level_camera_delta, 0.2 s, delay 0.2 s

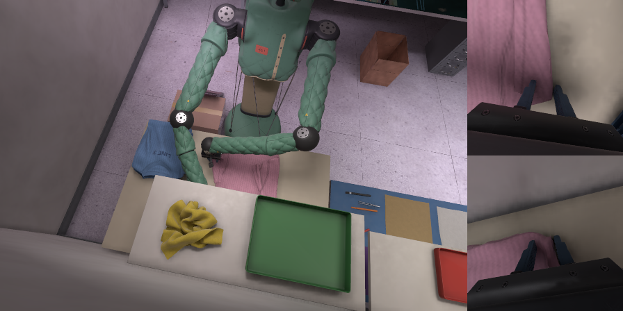R -90 1415 45, -12 74 -66, -98 0 18, 36. L -70 1419 546, 7 100 -1, -98 7 18, 36. Camera 1434, 3 93 38, 100 -4 0

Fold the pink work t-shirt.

R499503500500501500490 L500502500500500500490
